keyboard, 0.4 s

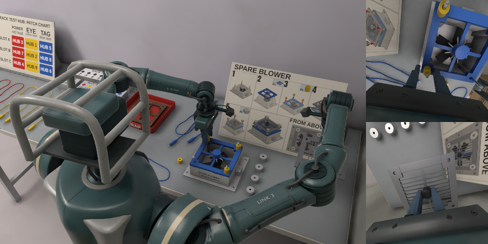R 398 823 746, 0 100 1, 43 -1 90, 22. L 29 885 911, 1 100 0, -44 1 -90, 34. Base. Camera 968, -5 66 75, 100 7 0

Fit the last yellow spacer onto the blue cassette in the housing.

R> x9 L> a9 r49 s4
